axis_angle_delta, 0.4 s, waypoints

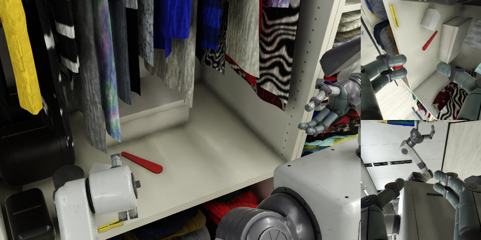R 329 -47 362, -13 97 -19, 3 -18 -98, 48, tips 0 -36 146, 12 29 147, -12 29 147. L 435 372 221, 65 -29 -70, 71 -9 70, 45, tips 0 33 132, 12 -29 130, -12 -29 130. Camera -199 585 910, 70 -39 -60, -46 -89 4

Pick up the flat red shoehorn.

right position: 0.3 1.6 -3.3; rotation: 0.52 0.85 0.05 26.8; gripper: 3.6; thumb: 0.0 0.8 -0.2; index: 0.0 -0.6 -0.1; middle: 0.0 -0.6 -0.1
left position: 1.5 -1.7 -5.0; rotation: -0.67 0.31 0.67 20.8; gripper: 4.3; thumb: 0.0 -0.2 -0.3; index: 0.0 0.2 0.0; middle: 0.0 0.2 0.0
